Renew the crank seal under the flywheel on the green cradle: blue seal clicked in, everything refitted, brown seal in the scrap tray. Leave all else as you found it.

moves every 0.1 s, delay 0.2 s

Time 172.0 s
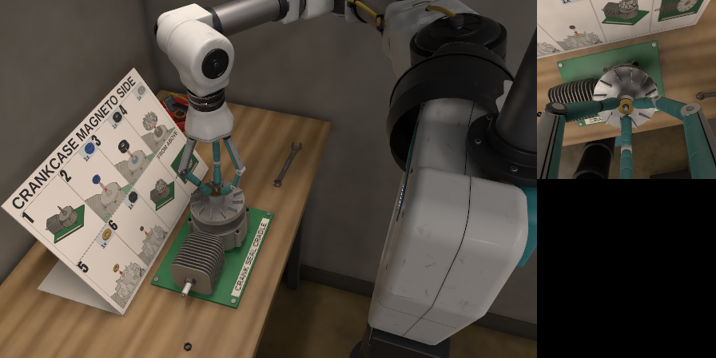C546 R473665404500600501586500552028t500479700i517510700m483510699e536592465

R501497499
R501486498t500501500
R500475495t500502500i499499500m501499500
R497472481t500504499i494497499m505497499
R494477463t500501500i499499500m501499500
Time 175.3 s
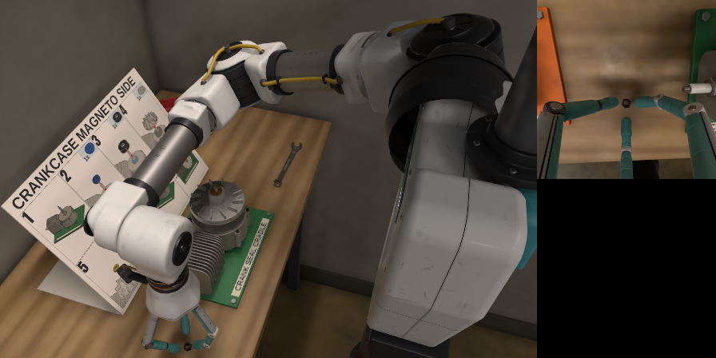C546 R462699341500600500576499565026t500480699i517510699m483509699e486617425

hold
hold
R501499499t500503500i498499500m502499500
Rt500505500i496498500m504498500
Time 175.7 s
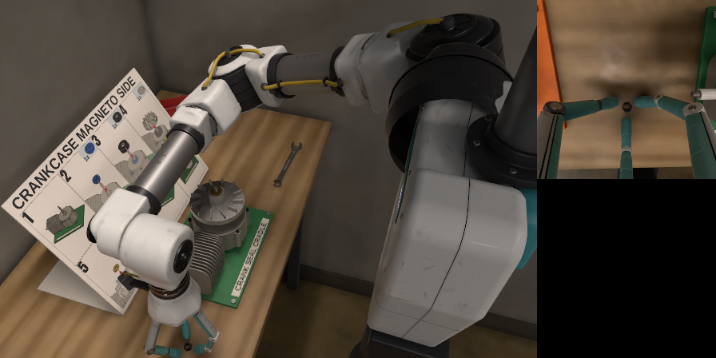C546 R462702341500600500575500566026t500481699i516510699m483509699e487618425

Rt500505500
Rt500505500i496498500m504498500
Rt500505500i496497500m504498500
Rt500505500i496497500m504498500
Rt500505500i496497500m504498500
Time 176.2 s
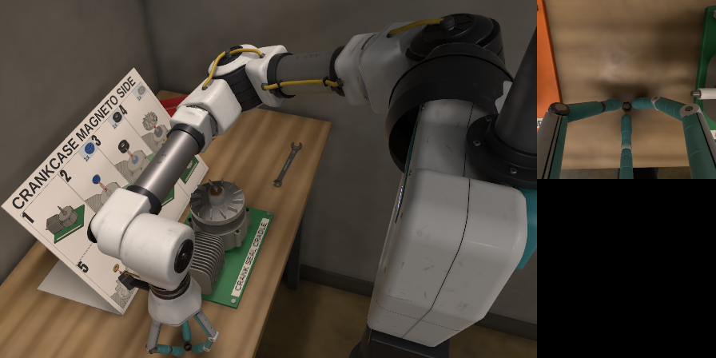C546 R462701341500600500575500566015t500487699i512507699m488507699e487618425

Rt500500499i501500500m501500500
Rt500505498i494497498m506497498
Rt500509496i488493495m511493495
Rt500511496i485491493m514492494
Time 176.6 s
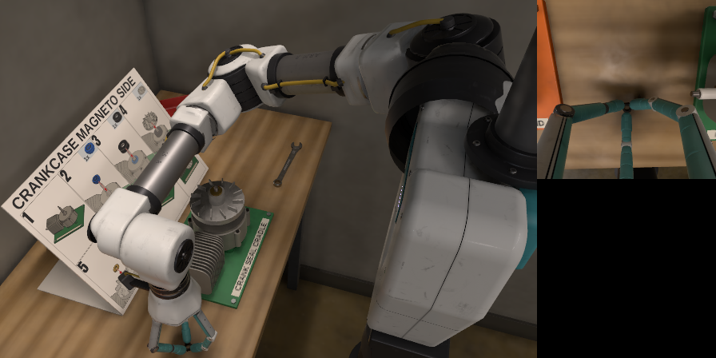C546 R462701341500600500575500566011t500489699i511506700m490506700e487618425

Rt500505499i491495497m507495497
Rt500503499i494497498m505497498
Rt500504498i493496497m507496497
Rt500505498i492495496m508495496
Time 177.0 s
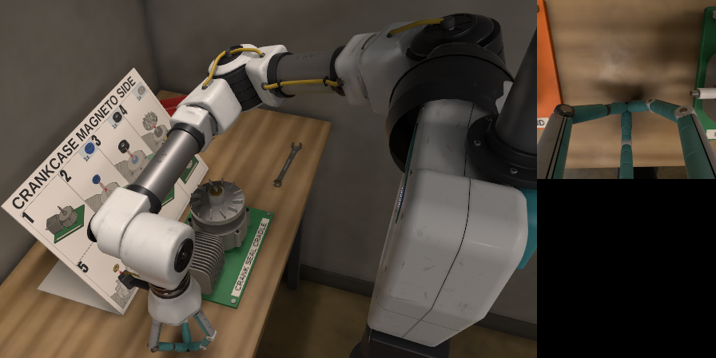C546 R462701341500600500575500566001t500494698i506504698m494504698e487617425

Rt500507498i490494496m510494496
Rt500508497i489494495m511494495
R500497499
R500489499
R500477499
R501464499
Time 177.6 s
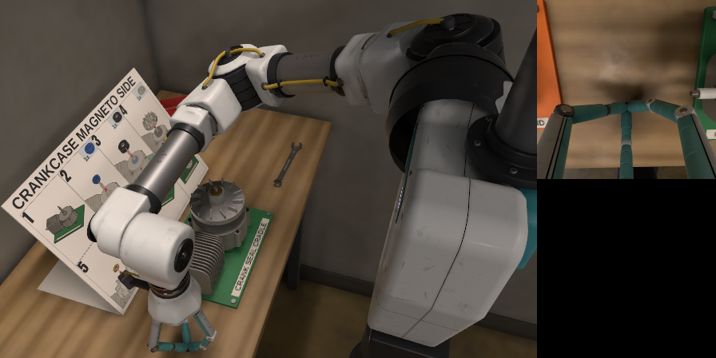C546 R462701341500600500575500566001t500494697i506504698m494504698e486617425

R501452499
R501443499e490469505
R501436500
R502433503
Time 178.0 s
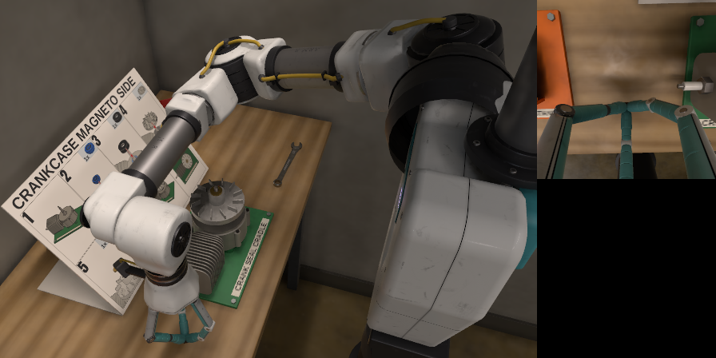C546 R462688341500600500575500566001t500494697i506504698m494504698e484610427

R503437509500496500500
R504445518500491500500
R505457525501481499500
R506470526501468499500
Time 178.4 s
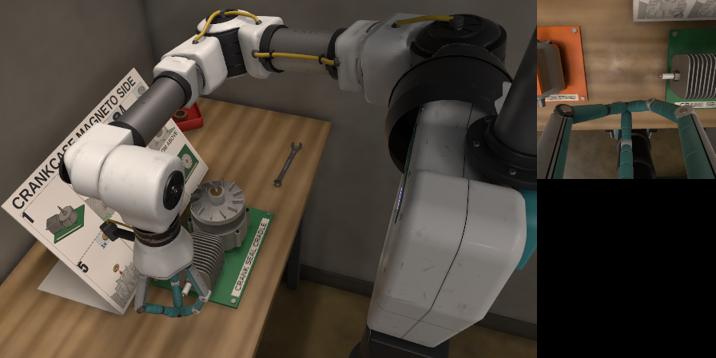C546 R462666343499600500574501568001t500494697i506504698m494504698e483598430

R506481526501458499500
R506489528500454500500
R506493531500452500500
R507496535500452500500
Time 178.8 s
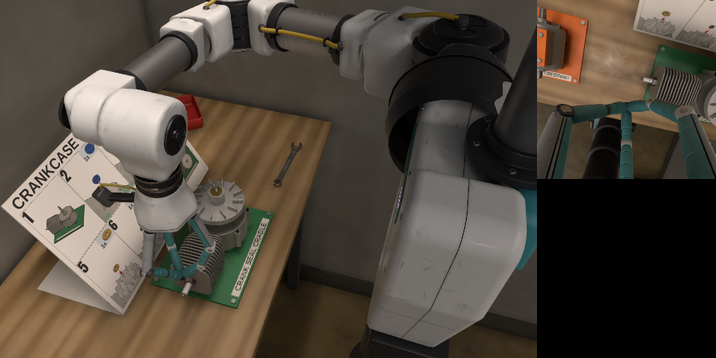C546 R464656352500600500543500590001t500494697i506504698m494504698e488592438

R507497537501451499500
R507498539501451500500
R508499539500451500500
R508499540500452500500
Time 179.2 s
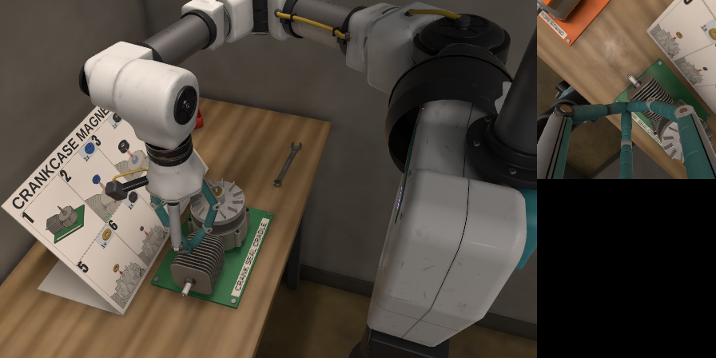C546 R466655367500600500480500598001t500494697i506504698m494504698e499590448

R508499540500452500500
R508499539501451500500
R508499539501451500500
R508499539501451500500e544492519
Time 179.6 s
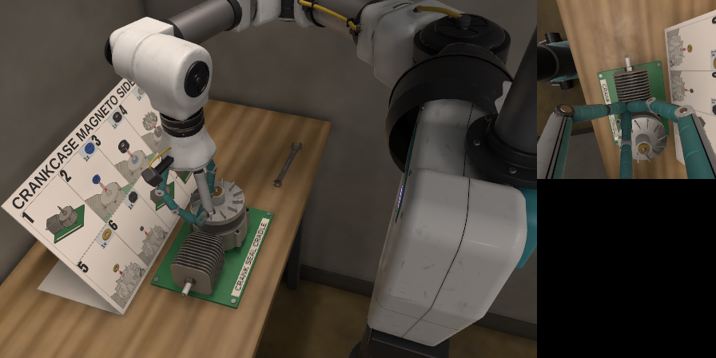C546 R469655381500600500430500571001t500494697i506504698m494504698e514588457

R507499539501452499500e544493518
R507499538501452499500e543494516
R506501533500457499500e539496513
R505504526500464500500
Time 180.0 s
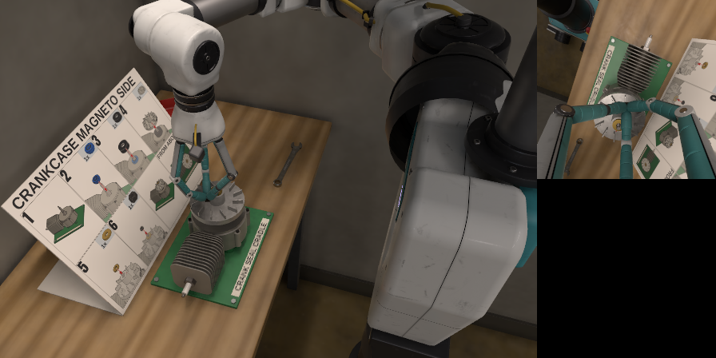C546 R471655393500600500404500528001t500494697i506504698m494504698e528586463

R504508517500475500500
R503513510
R502513505501495500500
hold
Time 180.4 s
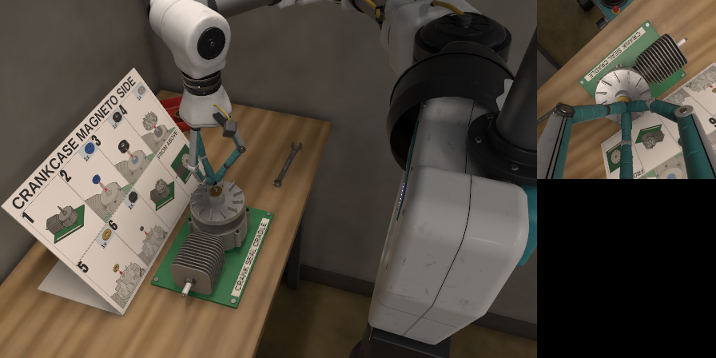C546 R473657402500600499401500489001t500494697i506504698m494504698e535586465

hold
hold
hold
R500500498
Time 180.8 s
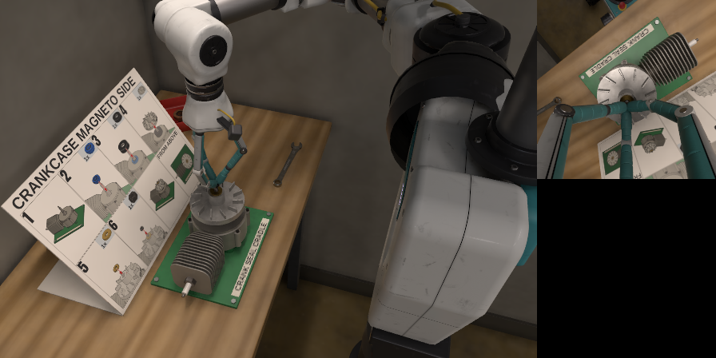C546 R473660404500600500401500486001t500494697i506504698m494504698e536587465

R499501497
R499502497
R500502498
R501502498
R501502499
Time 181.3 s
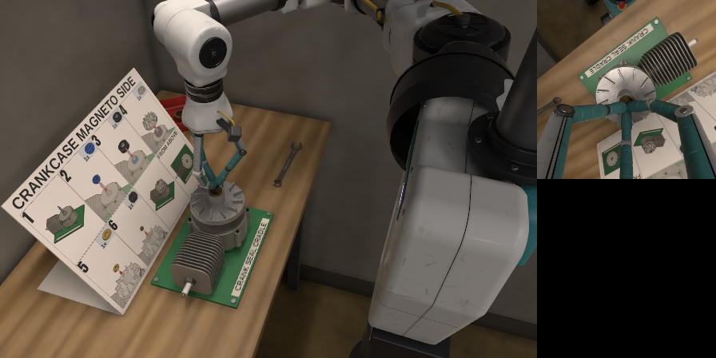C546 R472661403500600500401500487001t500494697i506504698m494504698e535587465

R501502499
R500503499
R500499499
hold
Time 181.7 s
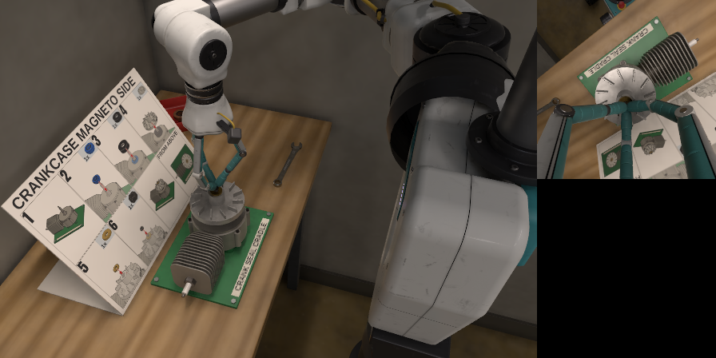C546 R473661403500600500401500487001t500494697i506504698m494504698e536587465

hold
hold
hold
hold
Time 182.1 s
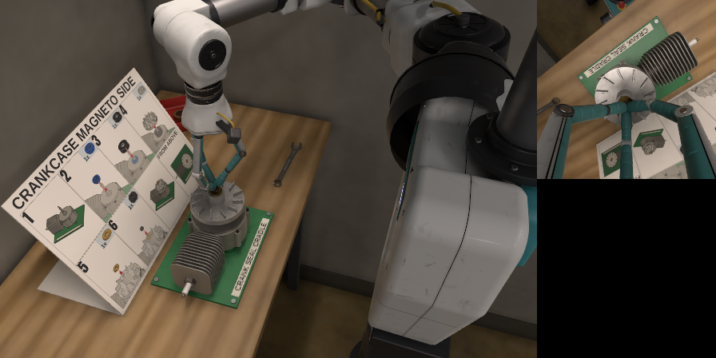C546 R472661403500600500401500487001t500494697i506504698m494504698e535587465

Rt500504499i493496497m507496497
R500500499
R500500498
hold
Rt500506499i491495497m509495497
R501500497t500507498i490494496m510494496
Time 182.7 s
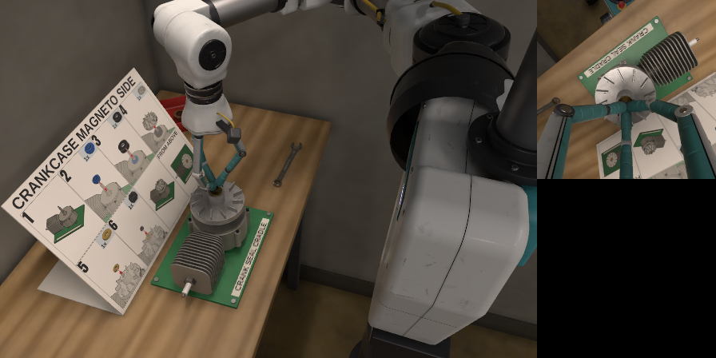C546 R472661403500600500401500487001t500494697i506503698m494503698e535587465

R502500498t500509497i488494495m512494495
hold
R502500499
R501500499
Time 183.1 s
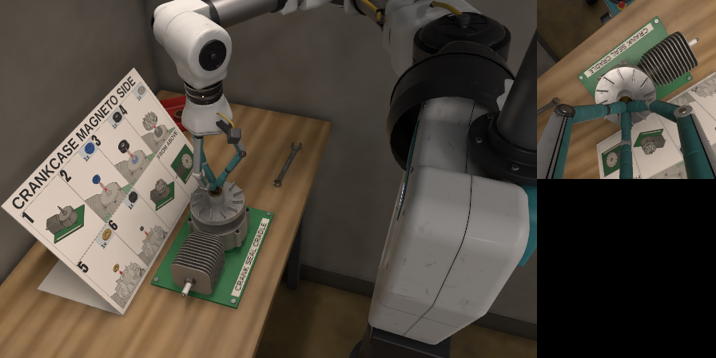C546 R473661403500600500401500487001t500494698i506503698m494503698e535587465

R500499499t500505498i494496497m507496497
hold
R499499499
R499499498
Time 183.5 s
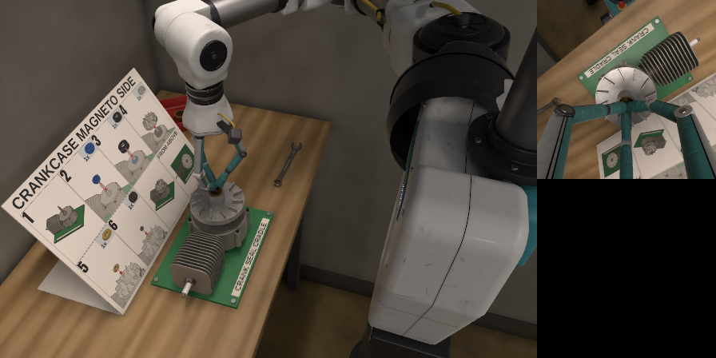C546 R473662404500600500401500487001t500494698i506503698m493504698e536587465

R500499498
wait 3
R501500498
hold
R501501498
R500501498t500506498i492496497m509495497
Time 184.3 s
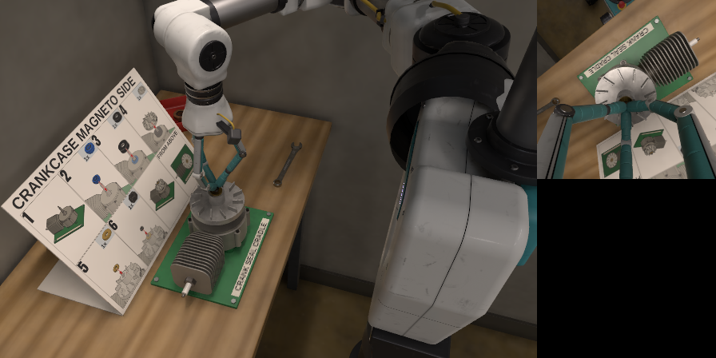C546 R473662403500600500401500487001t500493698i506503698m493503698e536587465

Ri493496497m508496497
R500499498t500507497i491495496m510495496
hold
Rt500507498
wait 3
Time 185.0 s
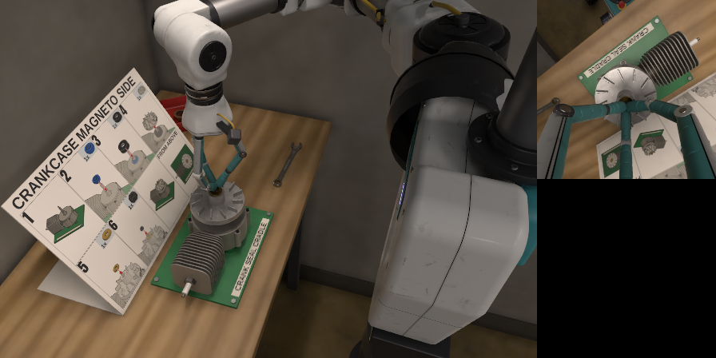C546 R473662403500600500401500487001t500493698i506503698m493503698e535587465

R501500498t500509497i489494495m512494495
R501501499499504500500
R501501499499524500500
R501501499500547500500
R501502498500564500500
R501502498500571500500
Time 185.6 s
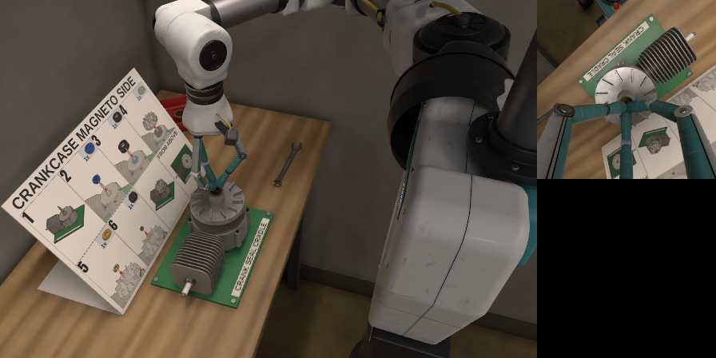C546 R473662404500600500402500520001t500494698i506503698m493504698e536588465

R501501498500573500500e505501501
R501501498500574500500
R501501498500574500500
R501501498500574500500
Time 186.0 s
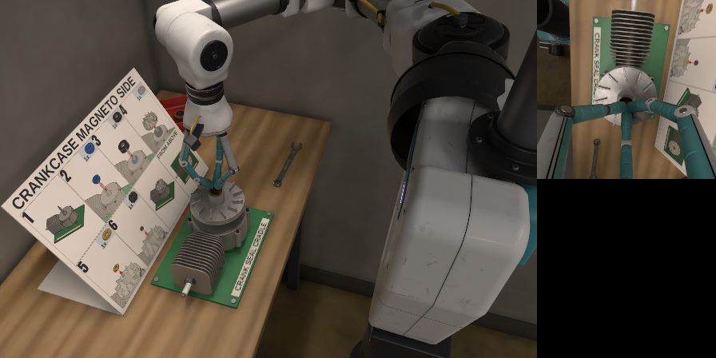C546 R473662404500600500442500581001t500494698i506504698m493504698e536589465

R501501498500574500500
R501501498500574500500e503502500
R501501498500574500500
R501501498500574500500
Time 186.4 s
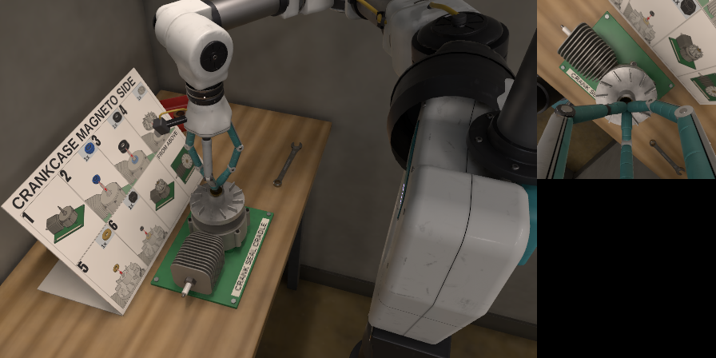C546 R473662404500600500525500597001t500494698i506504698m493504698e536590465

R501501498500574500500
R501501498500574500500
R501501497500574500500e504501501
R500501497500574500500
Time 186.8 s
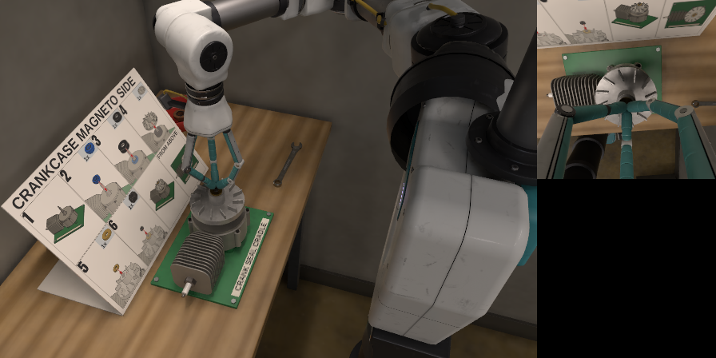C546 R473662404500600500590500543001t500494698i506504698m494504698e536591465

R500501498500574500500
R500501498500574500500
R500501498500574500500
R500501498500574500500e505502501
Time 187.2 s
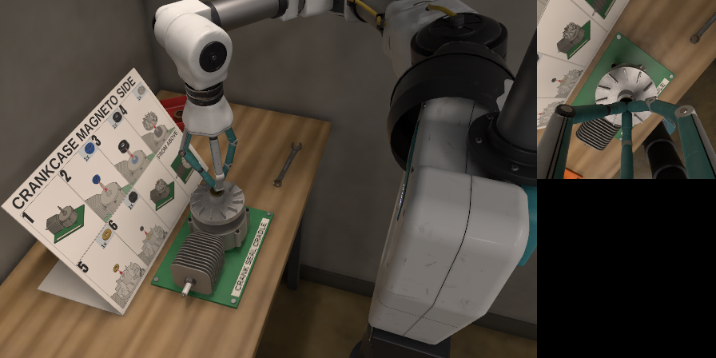C546 R473662404500600500591500459001t500494698i506504698m494504698e536592464

R500501498500574500500
R500501498500574500500
R500501498500574500500
R500501498500570500500
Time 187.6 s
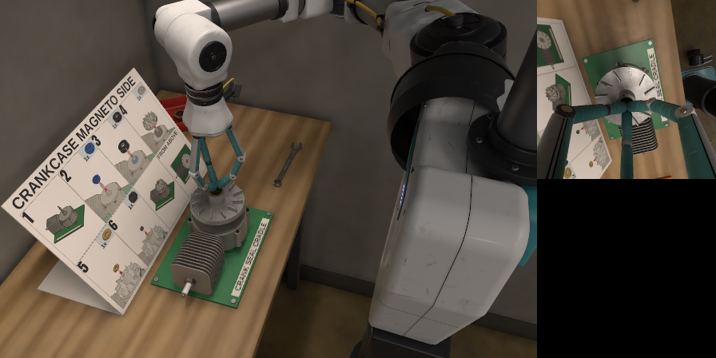C546 R473662404500600500527500404001t500494698i506504698m494504698e536593464

R500501498500550500500
hold
hold
hold
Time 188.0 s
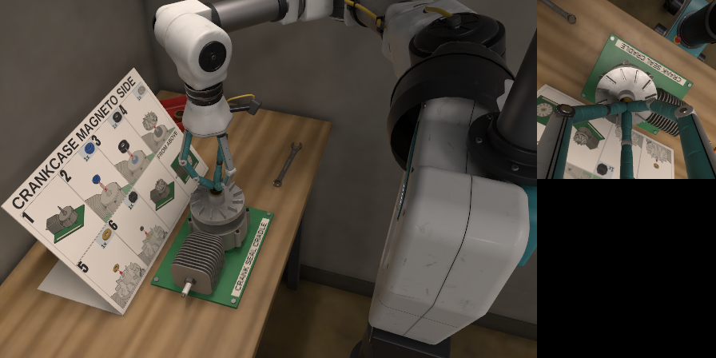C546 R473662404500600500463500407001t500494698i506504698m494504698e536594464

hold
hold
R500499499
hold
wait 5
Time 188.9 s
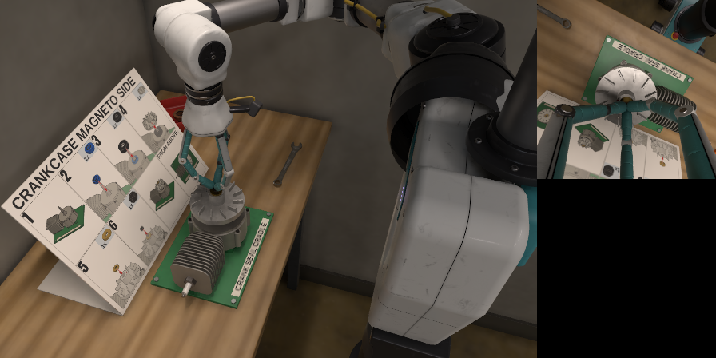C546 R473662404500600500463500407001t500494698i506503698m494504698e536594464

hold
Rt500508497
R501500498t500503498i493496497m506496497
R501501498t500496500i501501500m499500500
Rt500492502i506504502m494503502
Rt500491502i507505502m493504502
Rt500493502i508505502m492505502
R500500499500495500500t500498501i503501501m497502501
R500499498500474500500
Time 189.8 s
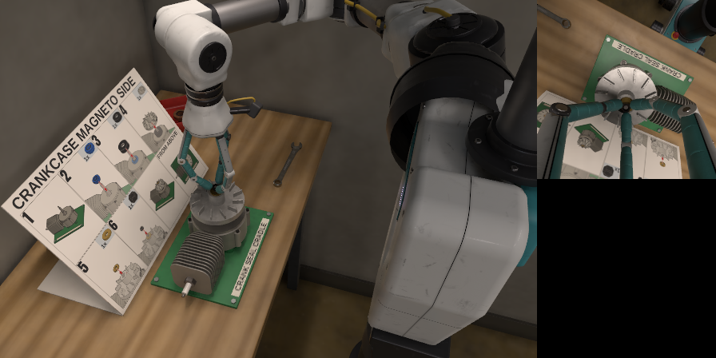C546 R473663404500600500463500407017t500485699i513508699m487507699e536594464

R501499498500451500500t500501500i499499500
R501499498500435500500
R501499499500429500500m501500499
R501499499500427500500e504494502
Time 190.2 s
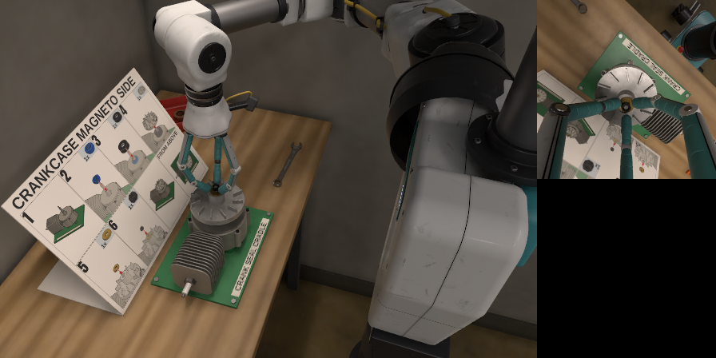C546 R473663403501600500518500402018t500485700i513507700m486508700e536594464

R500499499500427500500
R500498498500427500500
R501499498500427500500
R501499498500427501500
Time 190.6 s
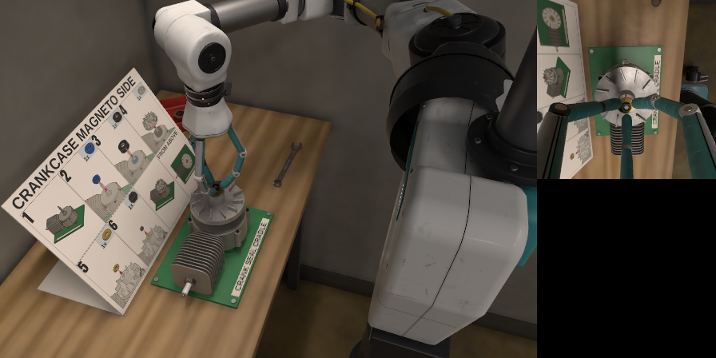C546 R473663404501600500581499441017t500485700i513507700m487508699e536593464

R501499499500427501500
R501499499500427501500e505496501
R501499499500426500500
R500498498500426500500
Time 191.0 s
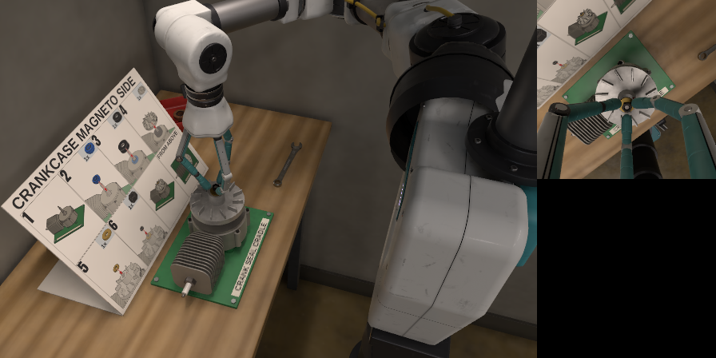C546 R473663404500600500594500534017t500485700i513507700m487508699e536592464

R500499498500427500500
R501499498500427500500e505496502
R501499499500427500500
R501499499500427500500
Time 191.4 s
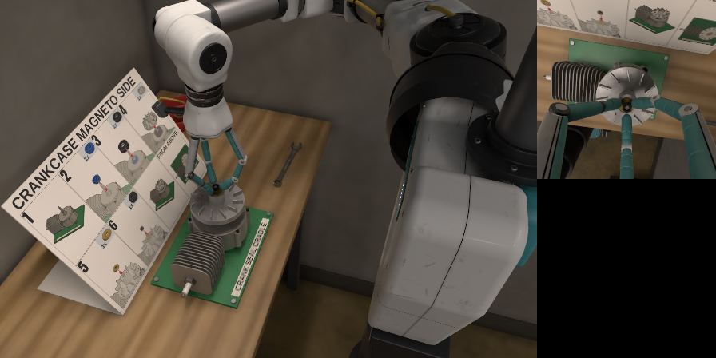C546 R473663403500600500544500590017t500485700i513507700m487508699e536591464

R500499499500427500500
R500499499500427500500e506495503
R500499499500426500500
R501498498500426500500
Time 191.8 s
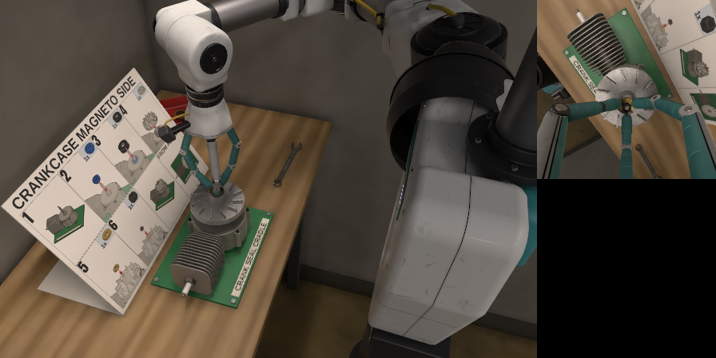C546 R473663404500600500459500591017t500485700i513507700m487508699e536590465

R501498498500427500500t500504500i496498500m502498501
R501499498500427500500t500506500i495497500m503498501
R501499499500432500500t500506500i495497500m504497500
R500499499500453500500t500501500i499499500m501499500e503495501
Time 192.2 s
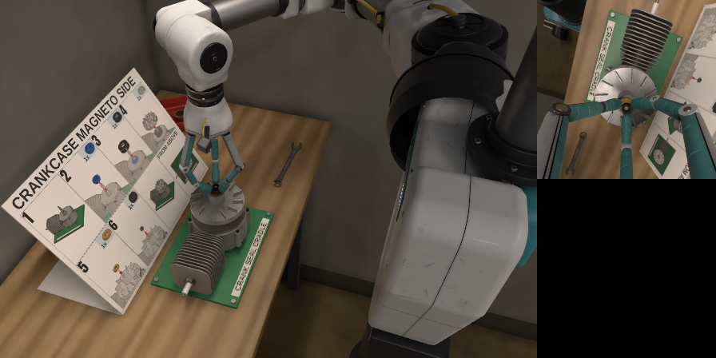C546 R473663403500600500401500517012t500488700i510506700m489506700e536590465

R500500499500476500500t500505498i494496497m508496497
Rt500510496i488493495m513494495
R500499498500504500500t500514494i484491493m517492493
R500499498500526500500t500511496i488493495m513494495
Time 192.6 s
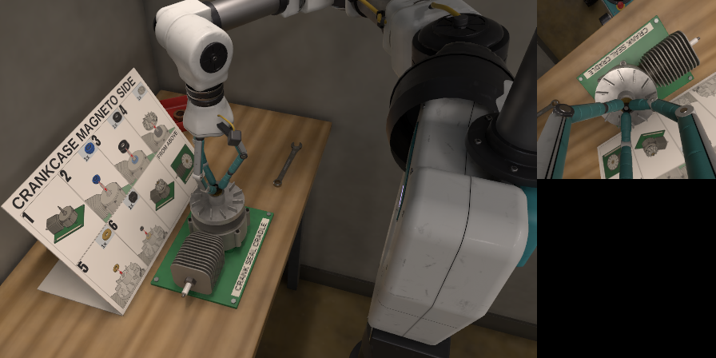C546 R473663404500600500401500487006t500490699i507504699m491505699e536588465

R501501499500549500500t500503499i495497498m506497498
R501501499500565500500t500504499i493496497m508496497
R501501498500572500500t500505498i492495496m509495496
R501501498500574500500t500507498i490494496m510494496
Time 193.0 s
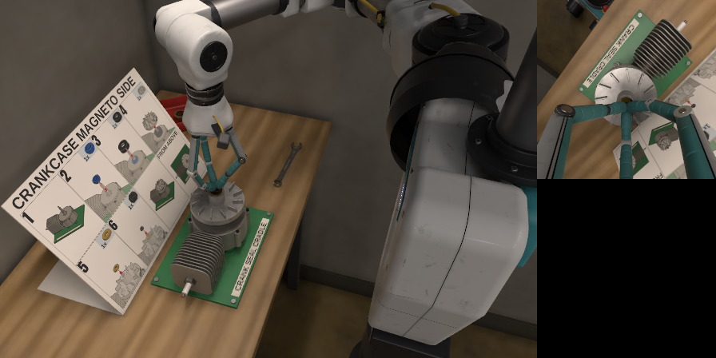C546 R473662404500600500405500531001t500494698i505503698m493504698e536589465

R501501498500575500500t500508497i489494495m512493495e503502500
R501501498500575500500i488493495
R501501498500574500500
R501501498500574500500
